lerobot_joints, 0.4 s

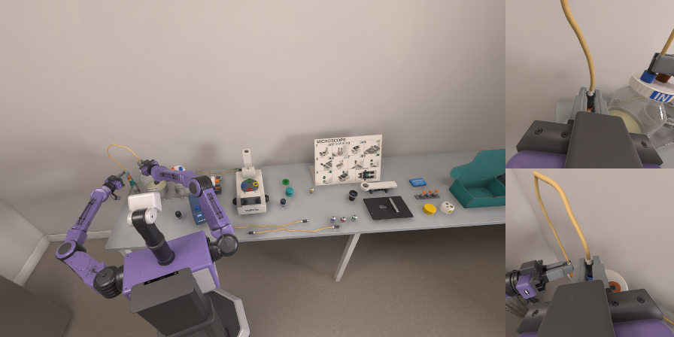R joints 127 -5 39 63 -2 14 -32, 734 110 252, 82 55 -14, 56 -83 0, 14. L joints 85 48 97 69 -30 -21 -54, 768 229 179, 80 -58 -12, -59 -81 1, 14. Torso joints 572. Base. Camera -529 -235 1185, 71 -19 -68, -32 -95 -6
{"right_j1.pos": 126.9, "right_j2.pos": -5.5, "right_j3.pos": 39.3, "right_j4.pos": 63.4, "right_j5.pos": -2.3, "right_j6.pos": 13.7, "right_j7.pos": -32.2, "right_grip.pos": 15, "left_j1.pos": 84.9, "left_j2.pos": 47.9, "left_j3.pos": 97.2, "left_j4.pos": 68.7, "left_j5.pos": -30.4, "left_j6.pos": -20.7, "left_j7.pos": -53.5, "left_grip.pos": 15, "t1.pos": 572.1, "forward.pos": 0.0, "left.pos": 0.0, "turn_left.pos": 0.0}

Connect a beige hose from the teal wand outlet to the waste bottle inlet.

{"right_j1.pos": 127.5, "right_j2.pos": -6.2, "right_j3.pos": 38.2, "right_j4.pos": 63.2, "right_j5.pos": -0.6, "right_j6.pos": 12.2, "right_j7.pos": -31.6, "right_grip.pos": 0, "left_j1.pos": 86.4, "left_j2.pos": 48.2, "left_j3.pos": 94.9, "left_j4.pos": 69.2, "left_j5.pos": -31.2, "left_j6.pos": -20.6, "left_j7.pos": -51.9, "left_grip.pos": 0, "t1.pos": 570.4, "forward.pos": 0.2, "left.pos": 0.0, "turn_left.pos": 0.0}
